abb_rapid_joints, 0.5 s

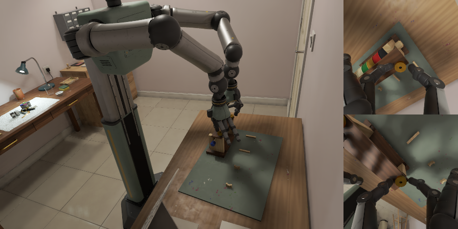R joints 97 0 -132 86 -48 9 -145, 505 -3 136, 0 1 -100, 79 -62 -1, 33, tips 0 -26 145, 23 103 129, 0 24 146, -23 103 129. L joints 79 30 -103 93 -72 -11 19, 507 151 136, 0 0 -100, 69 72 0, 32, tips 0 26 145, 23 -102 129, 0 -24 146, -23 -102 129. Torso joints 891. Base. Camera 814 -811 762, -49 71 -51, 86 49 -15
T_ROB_R: MoveAbsJ [96.9,0.0,-132.2,86.4,-47.6,9.3,-144.6], vmax, fine, tool0;
T_ROB_R: g_MoveTo 33.0;
T_ROB_R: Set_thumb [0.0,-26.3,145.0];
T_ROB_R: Set_index [23.0,102.7,129.1];
T_ROB_R: Set_middle [0.0,24.4,146.3];
T_ROB_R: Set_ring [-23.0,102.7,129.1];
T_ROB_L: MoveAbsJ [78.9,30.3,-103.0,93.1,-72.0,-10.7,18.5], vmax, fine, tool0;
T_ROB_L: g_MoveTo 32.4;
T_ROB_L: Set_thumb [0.0,25.8,144.6];
T_ROB_L: Set_index [23.0,-102.1,129.1];
T_ROB_L: Set_middle [0.0,-24.3,146.3];
T_ROB_L: Set_ring [-23.0,-102.4,129.3];
Set_torso [891.3];
Set_base [0.0,0.0,0.0];

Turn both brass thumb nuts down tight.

T_ROB_R: MoveAbsJ [96.5,0.3,-131.9,86.4,-47.9,8.9,-142.9], vmax, fine, tool0;
T_ROB_R: g_MoveTo 8.7;
T_ROB_R: Set_thumb [0.0,-18.0,143.1];
T_ROB_R: Set_index [23.0,101.7,130.1];
T_ROB_R: Set_middle [0.0,14.8,144.4];
T_ROB_R: Set_ring [-23.0,101.7,130.1];
T_ROB_L: MoveAbsJ [79.0,30.2,-103.2,93.1,-71.9,-10.6,17.1], vmax, fine, tool0;
T_ROB_L: g_MoveTo 8.2;
T_ROB_L: Set_thumb [0.0,18.2,143.6];
T_ROB_L: Set_index [23.0,-101.4,129.8];
T_ROB_L: Set_middle [0.0,-14.6,144.4];
T_ROB_L: Set_ring [-23.0,-101.4,130.3];
